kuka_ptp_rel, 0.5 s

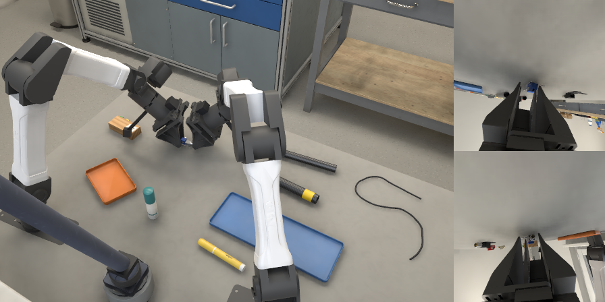R joints 32 46 72 41 44 -63, 443 55 13, -17 74 -65, -97 -24 -1, 33. L joints 18 20 111 23 54 -50, 427 107 16, 16 -66 -73, 97 24 -1, 34. Camera -314 -360 851, 64 28 -71, 39 -92 0

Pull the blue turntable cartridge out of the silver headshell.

R: PTP_REL {A1 -0.01, A2 0.23, A3 -0.28, A4 0.66, A5 -0.35, A6 -0.09}
R: GRIP(16.0)
L: PTP_REL {A1 0.00, A2 0.00, A3 -0.33, A4 0.68, A5 -0.17, A6 -0.53}
L: GRIP(17.6)
